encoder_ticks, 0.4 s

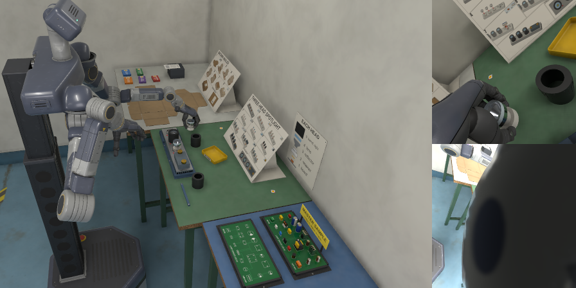R joints 98 64 -30 141 126 -108 0, 211 -231 367, 0 0 -100, 68 73 1, 96, tips 15 -12 123, 21 106 124, 4 106 125, -13 107 122, -28 104 102. L joints 52 43 -66 67 38 -50 0, 603 319 55, 2 0 -100, -100 8 -2, 33, tips 15 -23 124, 21 -71 125, 4 -72 125, -12 -66 122, -28 -67 109. Torso joints 658. Base. Camera 161 -1283 1106, 29 77 -57, 95 -31 7
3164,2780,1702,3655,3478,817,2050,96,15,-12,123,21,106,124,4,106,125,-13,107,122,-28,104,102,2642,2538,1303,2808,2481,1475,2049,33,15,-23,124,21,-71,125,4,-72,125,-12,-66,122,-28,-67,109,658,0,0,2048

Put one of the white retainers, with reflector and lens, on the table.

3164,2780,1701,3654,3478,817,2050,96,15,-12,123,21,106,124,4,106,125,-13,107,122,-28,104,102,2625,2516,1304,2744,2483,1541,2019,18,16,-31,122,21,-65,124,4,-69,124,-12,-66,122,-28,-67,109,658,0,0,2048
